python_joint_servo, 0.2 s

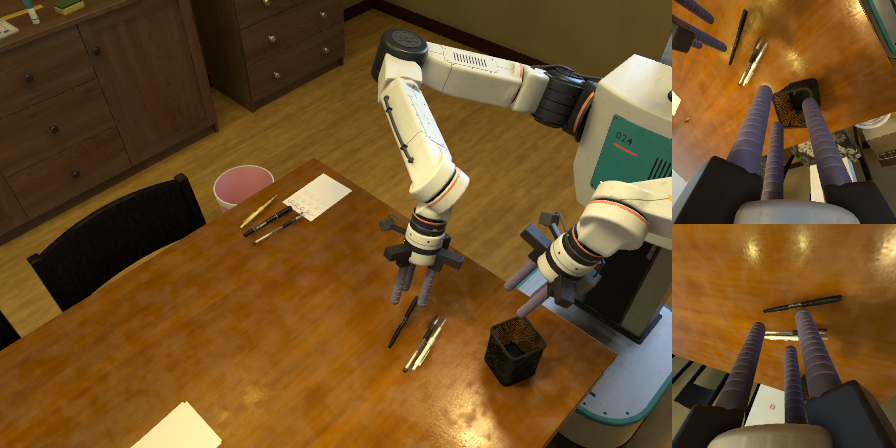R joints 115 50 72 110 64 88 77, 631 -187 89, 32 4 -95, -64 -73 -24, 44. L joints 147 25 48 112 -28 -53 134, 543 -3 167, 18 -33 -93, -86 40 -31, 44. Torso joints 535. Camera 1165 242 975, -46 -54 -71, -73 68 -5
right.servo_j([2.004, 0.873, 1.248, 1.922, 1.122, 1.534, 1.341])
right.gripper.move(0.044)
left.servo_j([2.562, 0.444, 0.835, 1.951, -0.488, -0.932, 2.331])
left.gripper.move(0.044)
torso.move(0.535)

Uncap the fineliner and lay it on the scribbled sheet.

right.servo_j([1.983, 0.831, 1.237, 1.850, 1.171, 1.559, 1.285])
left.servo_j([2.561, 0.444, 0.835, 1.950, -0.488, -0.933, 2.330])
